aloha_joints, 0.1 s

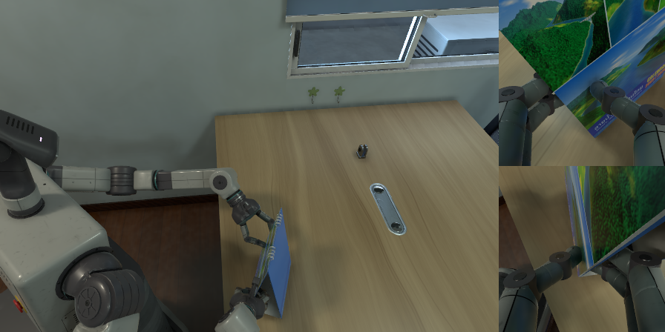R joints -42 27 56 136 -100 69 -121, 357 -415 121, 60 26 -76, 33 -94 -6, 0, tips 0 -7 144, 12 9 146, -12 9 146. L joints 62 -11 -58 62 -103 57 -155, 502 -349 151, -9 -83 -55, -94 24 -22, 16, tips 0 17 145, 12 -16 146, -12 -17 146. Torso joints 191. Camera 64 -637 1059, 53 43 -73, 63 -78 0
[1.088, -0.188, -1.004, 1.074, -1.798, 0.989, -2.701, 0.13, 0.000, 0.017, 0.145, 0.012, -0.016, 0.146, -0.012, -0.017, 0.146, -0.732, 0.468, 0.971, 2.367, -1.747, 1.204, -2.117, 0.00, 0.000, -0.007, 0.144, 0.012, 0.009, 0.146, -0.012, 0.009, 0.146, 0.191]

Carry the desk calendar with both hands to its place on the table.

[1.086, -0.187, -1.006, 1.080, -1.804, 0.982, -2.693, 0.01, 0.000, 0.010, 0.142, 0.012, -0.011, 0.144, -0.012, -0.011, 0.144, -0.732, 0.468, 0.972, 2.369, -1.746, 1.204, -2.116, 0.00, 0.000, 0.013, 0.133, 0.012, -0.008, 0.138, -0.012, -0.008, 0.138, 0.191]
